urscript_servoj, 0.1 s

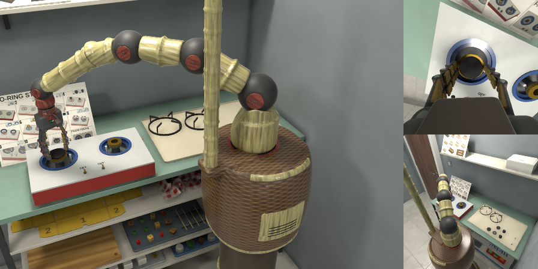R joints -53 62 15 46 0 56 28, 515 636 126, 0 0 -100, 41 -91 0, 73. Torso joints 408. Base. Camera -943 639 1079, 76 -34 -55, -40 -92 1
servoj([-0.9194, 1.0785, 0.2705, 0.8075, 0.0019, 0.9814, 0.4941])
rq_move(114)
set_torso([0.408])
set_base([0.000, 0.000, 0.0000])

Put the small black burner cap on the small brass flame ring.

servoj([-0.9189, 1.0669, 0.2681, 0.8125, 0.0022, 0.9920, 0.4935])
rq_move(135)
set_base([0.000, 0.000, 0.0001])
